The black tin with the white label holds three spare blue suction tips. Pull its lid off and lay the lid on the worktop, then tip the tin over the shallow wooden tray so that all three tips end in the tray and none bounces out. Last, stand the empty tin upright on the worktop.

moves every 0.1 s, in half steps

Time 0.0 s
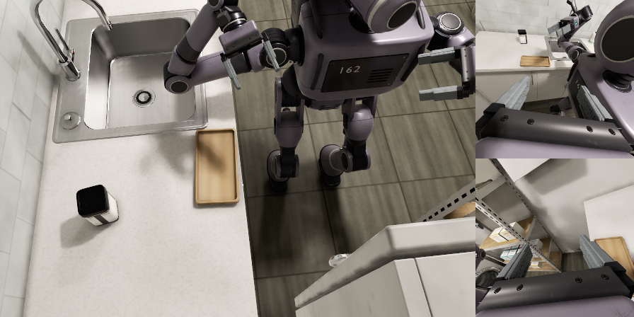C565 R512687394539537416409526469094e453728428 L605676386411544516518502598094e686715390

hold
hold
R497496497500500497500
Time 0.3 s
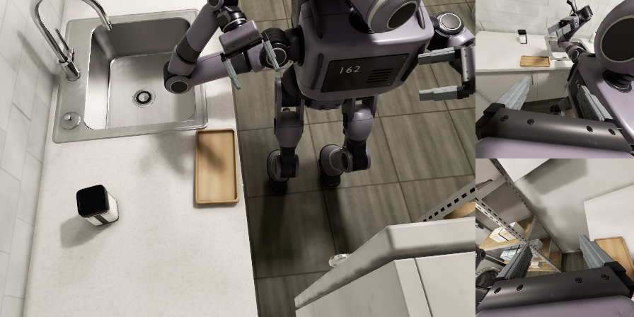C565 R512687394539537416409526469094e453728428 L605676386411544516518502598094e686715390

R491490492500502494500
R485484487501502493500
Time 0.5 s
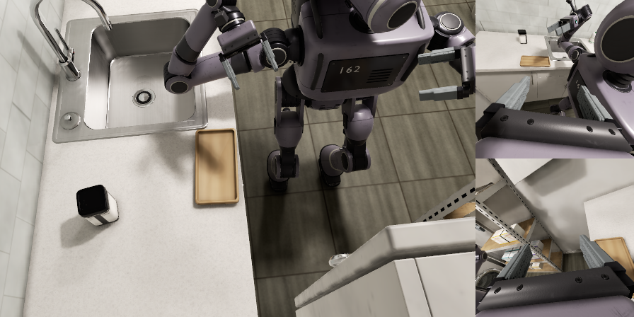C565 R511686393539536415409528470094e453728428 L605676386411544516518502598094e686715390

R479478481501504490500e501500490
R473474473501506487500e503498484
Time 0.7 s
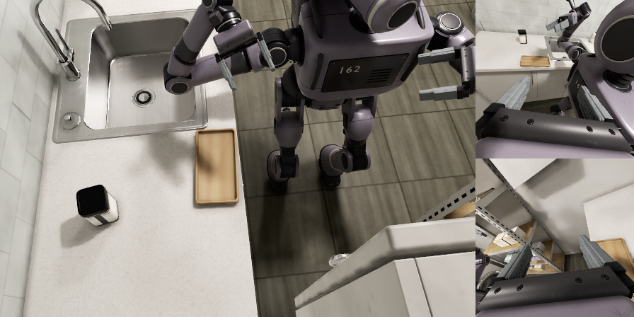C565 R509683391539535415410532471094e453728428 L605676386411544516518502598094e686715390

R466472466502508483500e503502484
R460470458503508481500e503502484
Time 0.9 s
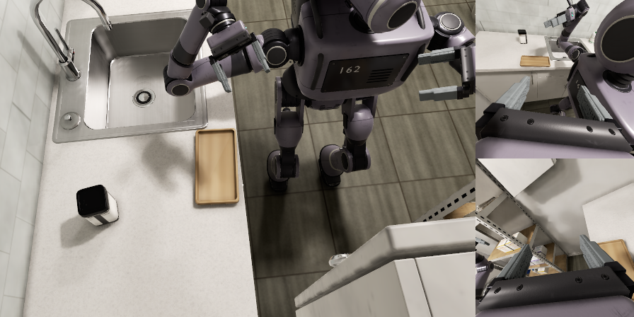C565 R505680387539533414411538474094e454728426 L605676386411544516518502598094e686715390

R452470451505510480500e505498483
R445472442505514480500e506498478
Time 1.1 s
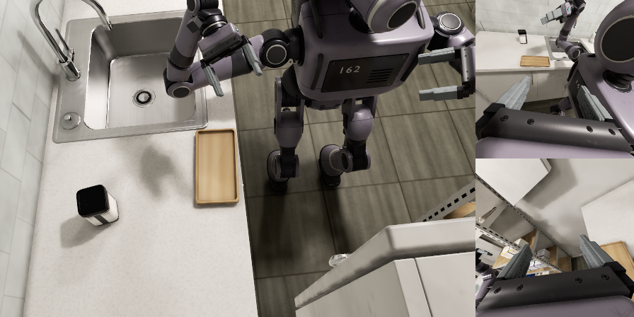C565 R499677382538532413414545478094e454728424 L605676386411544516518502598094e686715390

R439476434507516480500e505498480
R435484425510518480500e506500476
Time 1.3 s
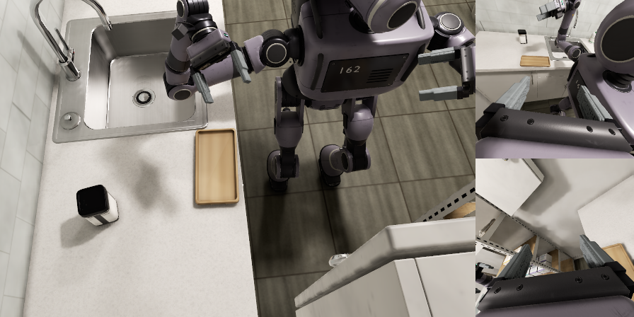C565 R492675374535532412416552485094e455728422 L605676386411544516518502598094e686715390

R431492419513520480500e507496474
R428502413516522479500e509496473
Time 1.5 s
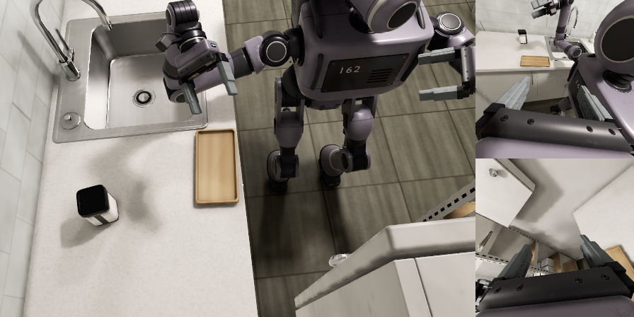C565 R485674365531534411420559494094e455727419 L605676386411544516518502598094e686715390

R423512409517526481500e509494473
R422524408521528486500e509492473
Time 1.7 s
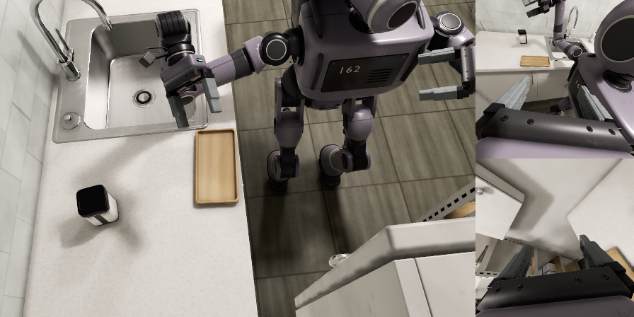C565 R476676356525538411424565506094e456727417 L605676386411544515518502598094e686715390

R422534408524528489500e509488473
R422544410526530492500e510486471
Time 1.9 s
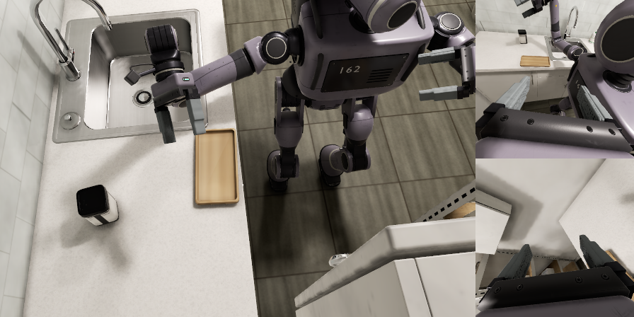C565 R468680346518546413428566520094e457725414 L605676386411544516518502598094e686715390

R422554413528532496500e511486470
R424560423530534500500e513484468
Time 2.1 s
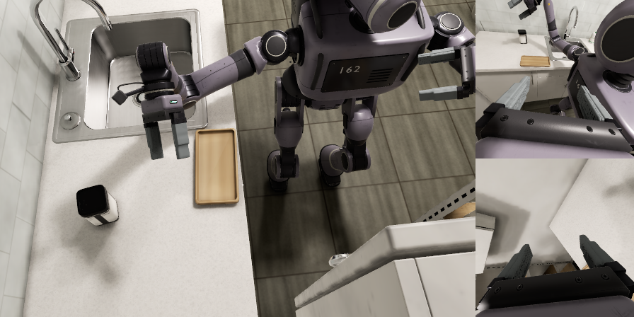C565 R459687338509555417432564535094e458724411 L605676386411544516518502598094e686715390

R424564434530534503500e510482474
R425564446532534507500e509480478
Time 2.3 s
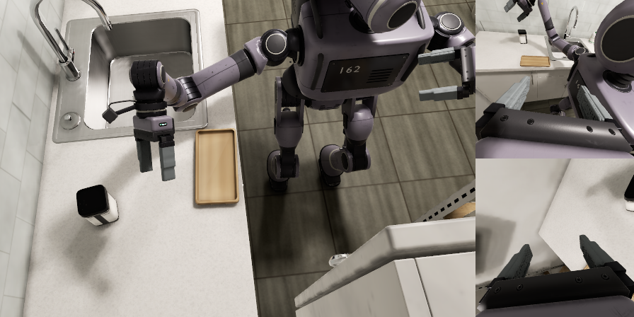C565 R453692332501562422435560546094e459722408 L605676386411544516518502598094e686715390

R424562459532534510500
R424560471530534514500
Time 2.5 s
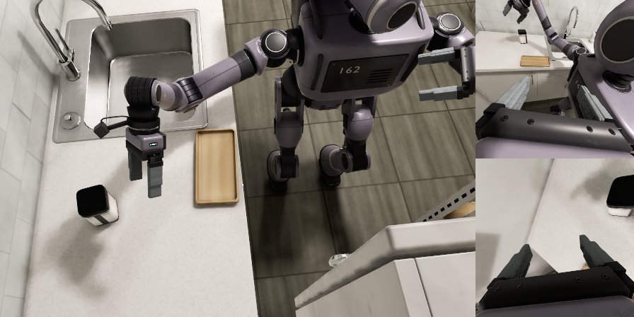C565 R443700327488573432441550564094e460719405 L605676386411544516518502598094e686716390

R426554484529532516500
R429548495529530516500e506478487
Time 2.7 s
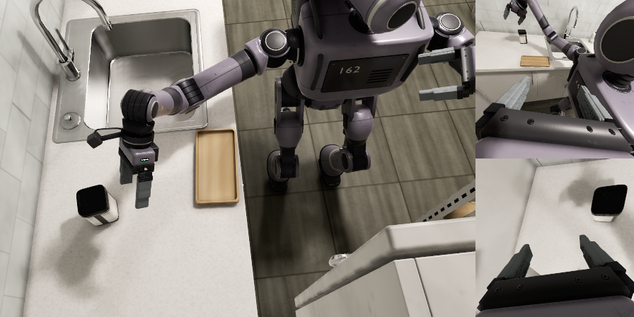C565 R435706326476579443447539575094e462718403 L605676386411544516518502598094e686715390

R431540505528530517500e504476490
R434532513526528518500e505480488
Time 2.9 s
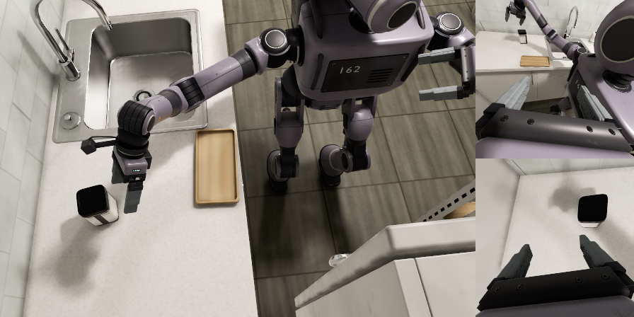C565 R428710327466582454453527584094e462715402 L605676386411544516518502598094e686715390

R440524519525526517500e506482487
R447516520522524517500e505480491 Le503498500
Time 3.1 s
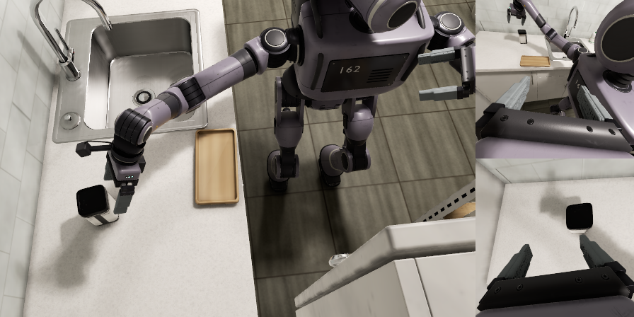C565 R422713329458584466460517590094e463713401 L605676386411544516518502598094e686715390

R453510522519520515500
R459506525516518512500
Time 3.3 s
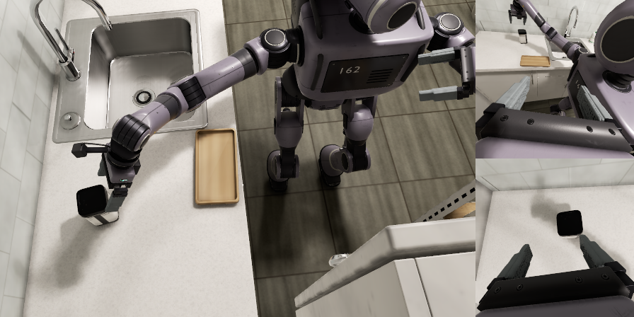C565 R418714331452583473465510593094e463711400 L605677386411544515518502598094e687715390

R468504520512514511500
R474502517510512509500
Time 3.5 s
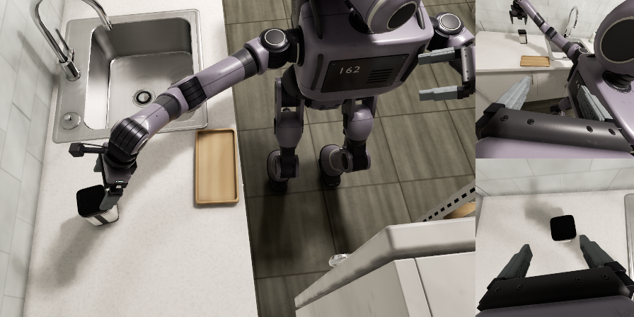C565 R414714334447583481470503595094e464710399 L605676386411544516518502598094e687715390

R482500511507508507500
R492500506
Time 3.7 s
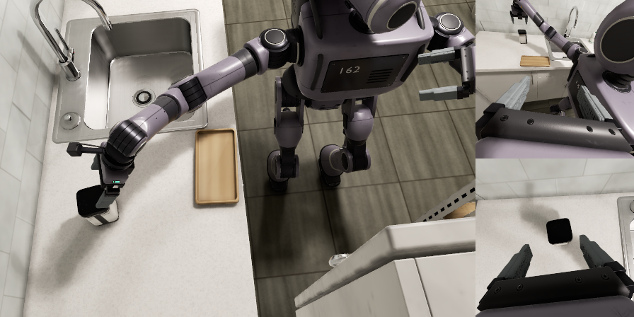C565 R412714335445582484473500596094e464709399 L605676386411544516518502598094e687715390

hold
R499500501500500500500
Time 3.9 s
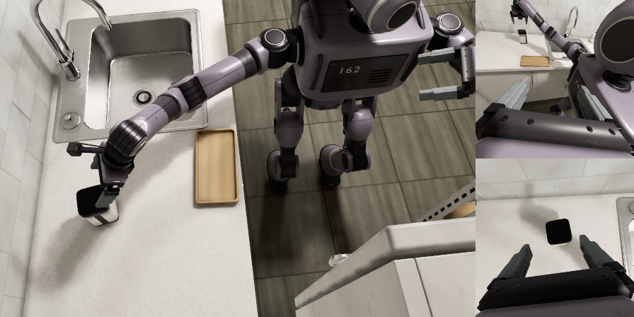C565 R412714335445582484473500596094e464709399 L605676386411544516518502598094e687715390

R500500500
hold
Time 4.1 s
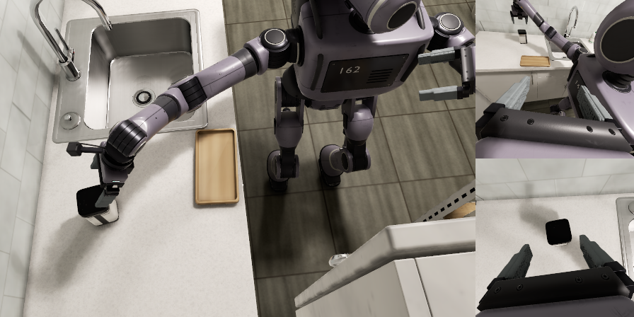C565 R412714335445582484473500596094e464709399 L605676386411544516518502598094e687715390

R500502500
R496512502500500503500e491504513
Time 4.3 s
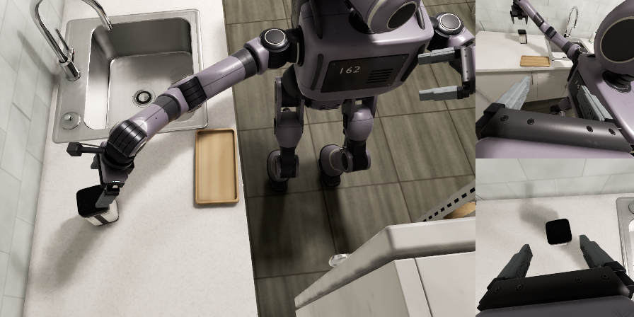C565 R412714335445582484473500596094e464710399 L605676386411544516518502598094e687715390

R487526502499500504500e484510523
R478548504498500509500e475520534
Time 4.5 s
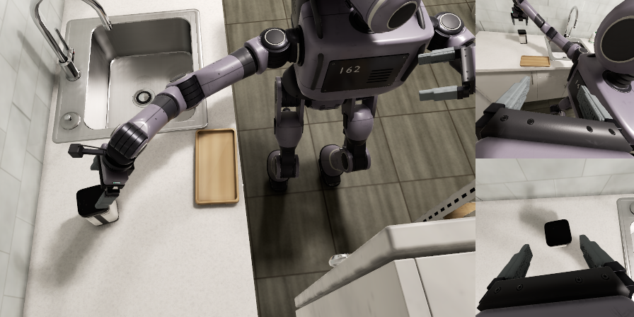C565 R410718335443580484473500596094e463710401 L605676386411544516518502598094e687715390

R469566502498500511500e475526539
R460572499498500509500
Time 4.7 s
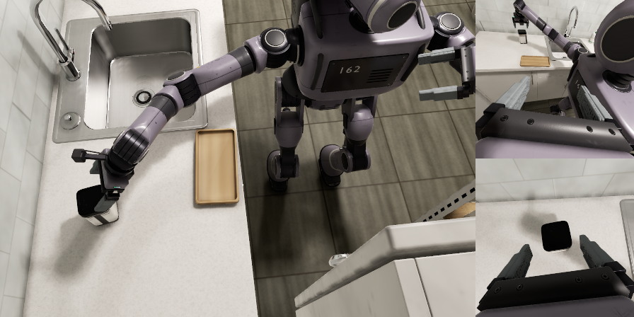C565 R406725336439577483473499596094e460713405 L605676386411544516518502598094e687715390

R457568494497500506500
R461556492
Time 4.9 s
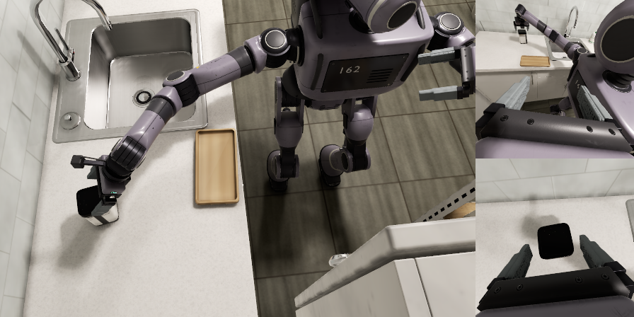C565 R402732335438576483473499596094e459715407 L605676386411544516518502598094e687715390

R468542493
R477528493
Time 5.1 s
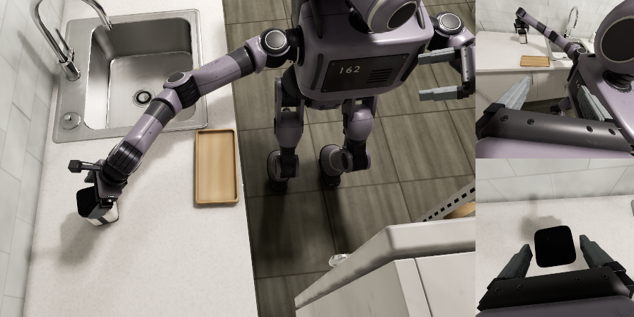C565 R399736334438576483473499596094e459716407 L605676386411544516518502598094e687715390

R484520494500500500460
R491510498500500500460
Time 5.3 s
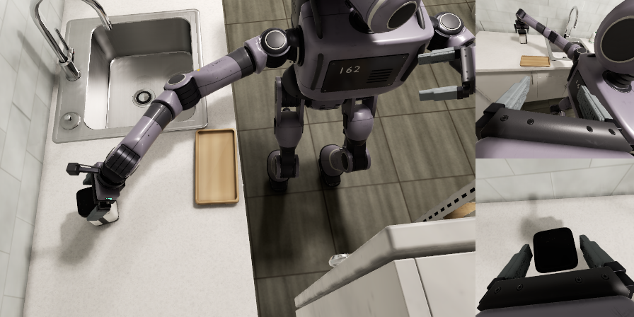C565 R397738334438576483473499596094e460717406 L605676386411544516518502598094e687715390

R496504499500500500460
hold
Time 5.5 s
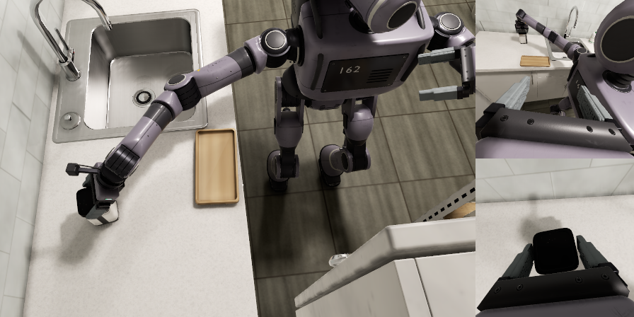C565 R397738334438576483473499596080e460717406 L605676386411544516518502598094e687715390

R500500500500500500460
R500500500500500500490
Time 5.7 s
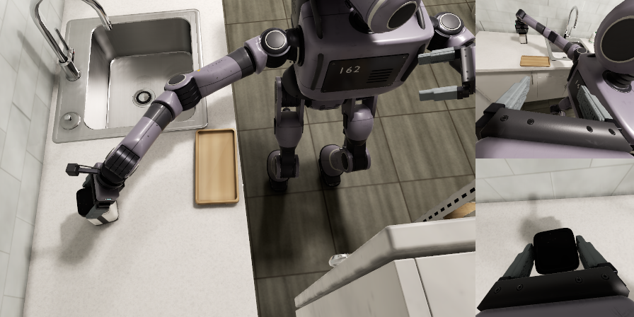C565 R397738334438576483473499596081e460717406 L605676386411544516518502598094e687715390

R500500500500500500490
R500500500500500500490
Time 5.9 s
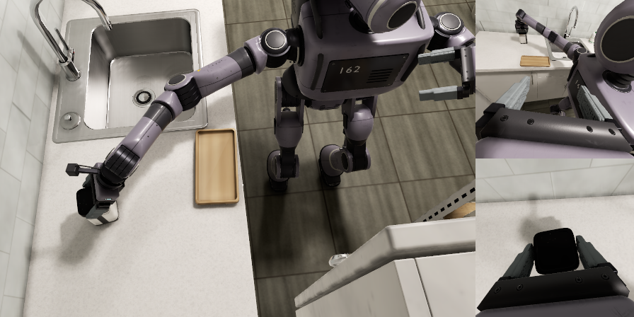C565 R397738334438576483473499596081e460717406 L605676386411544516518502598094e687715390

hold
hold
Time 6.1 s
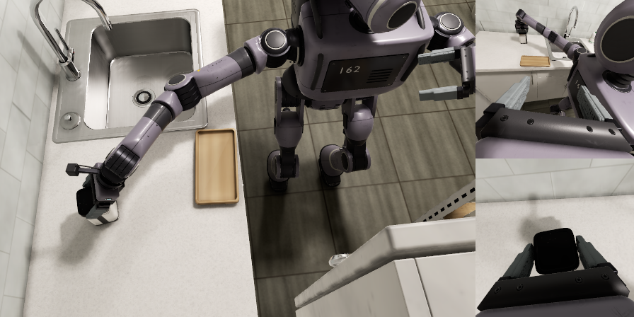C565 R397738334438576483473499596081e460717406 L605676386411544516518502598094e687715390

hold
hold
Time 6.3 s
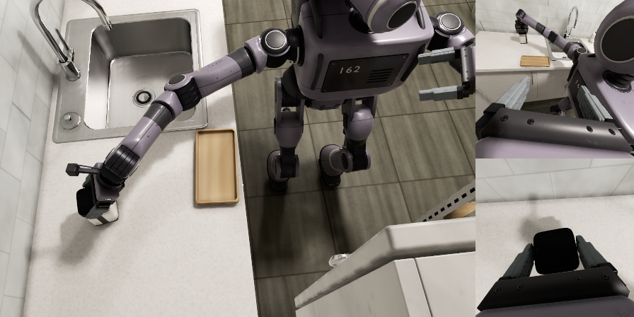C565 R397738334438576483473499596081e460717406 L605676386411544516518502598094e687715390

R506488500500496500500 L497502497
R514472496500490500500 L492506490499498501500
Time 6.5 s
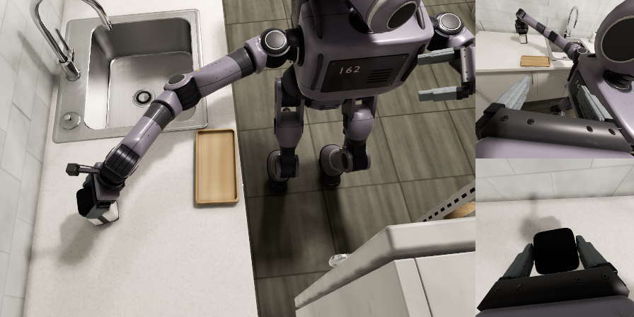C565 R398737334438576482471499596081e460717406 L605677386411544515518502598094e687715390

R532448488500478500500 L486512482500494503500
R556432480500468500500 L482516475499492504500
